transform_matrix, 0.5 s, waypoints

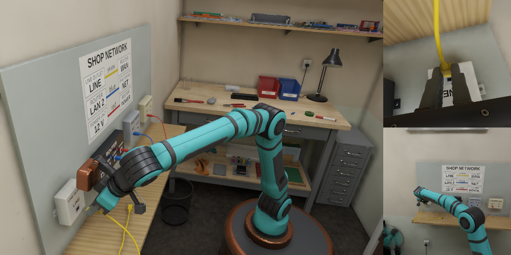R 731 603 145, 65 -2 -76, 2 100 -1, 13. Camera 412 1151 713, 9 -89 -44, -99 -13 7
matrix: -0.764 0.018 0.645 0.731 0.009 1.000 -0.018 0.603 -0.645 -0.008 -0.764 0.145; gripper: 0.013

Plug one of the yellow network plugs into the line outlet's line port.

matrix: -0.764 0.018 0.645 0.737 0.009 1.000 -0.018 0.601 -0.646 -0.008 -0.764 0.146; gripper: 0.000
